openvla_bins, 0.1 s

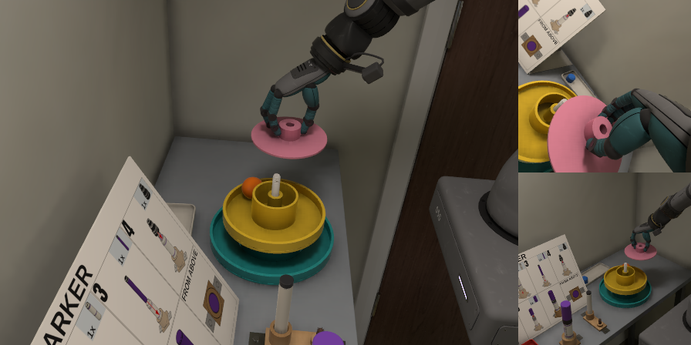R 49 -72 806, -5 81 58, -99 2 -11, 29, tips 13 18 104, 18 59 105, 4 59 105. Base. Camera 593, 5 -81 -58

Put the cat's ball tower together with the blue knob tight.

124 135 117 128 128 128 44 128 128 128 128 128 128 128 128 128 128 128 128
